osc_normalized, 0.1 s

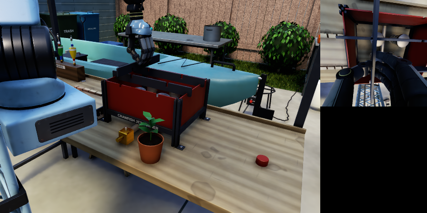R 592 193 289, 2 -12 -99, 24 -96 12, 1, tips 0 -13 175, 30 11 177, 0 11 178, -30 11 177. Base. Camera -96 -614 544, 65 63 -42, 71 -71 3

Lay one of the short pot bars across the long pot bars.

[0.001, 0.000, -0.021, 0.000, 0.000, 0.000, 1.00, 0.000, 0.000, 0.000, 0.000, 0.000, 0.000, 0.000, 0.000, 0.000, 0.000, 0.000, 0.000, 0.000, 0.000, 0.000]
